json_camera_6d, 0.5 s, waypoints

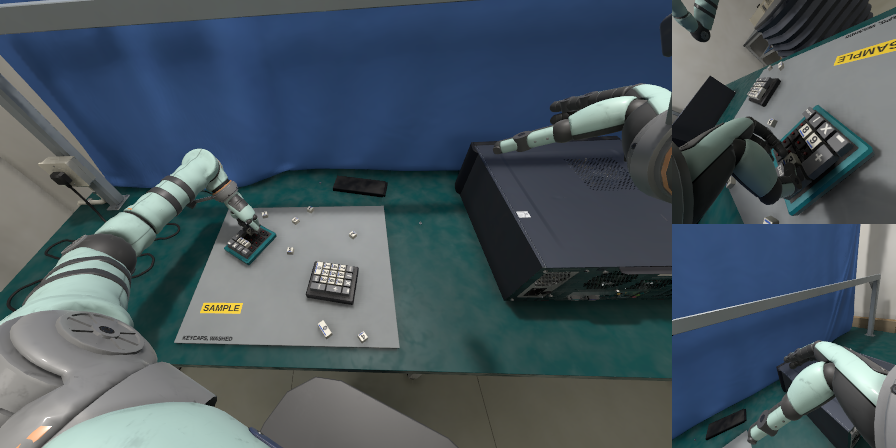R 208 -101 265, -41 -17 89, 82 -49 29, 81, tips 13 -10 103, 18 89 104, 3 90 105. L -238 18 714, 3 62 79, -87 -38 33, 5, tips 15 -25 91, 15 -49 92, 5 -37 55. Base. Camera 594, -6 -63 -77
{"right": {"position": [0.208, -0.101, 0.265], "rotation": [-0.389, -0.854, -0.346, 0.823, -0.491, 0.286], "gripper": 0.081, "thumb": [0.013, -0.010, 0.103], "index": [0.018, 0.089, 0.104], "middle": [0.003, 0.090, 0.105]}, "left": {"position": [-0.238, 0.018, 0.714], "rotation": [-0.496, 0.693, -0.523, -0.868, -0.375, 0.326], "gripper": 0.005, "thumb": [0.015, -0.025, 0.091], "index": [0.015, -0.049, 0.092], "middle": [0.005, -0.037, 0.055]}, "base": [0.000, 0.000, 0.000]}

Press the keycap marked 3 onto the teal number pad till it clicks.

{"right": {"position": [0.208, -0.101, 0.265], "rotation": [-0.389, -0.854, -0.346, 0.823, -0.491, 0.286], "gripper": 0.081, "thumb": [0.013, -0.010, 0.103], "index": [0.018, 0.089, 0.104], "middle": [0.003, 0.090, 0.105]}, "left": {"position": [-0.239, 0.009, 0.705], "rotation": [-0.496, 0.691, -0.525, -0.868, -0.386, 0.312], "gripper": 0.009, "thumb": [0.015, -0.025, 0.091], "index": [0.014, -0.054, 0.092], "middle": [0.005, -0.036, 0.060]}, "base": [0.000, 0.000, 0.000]}
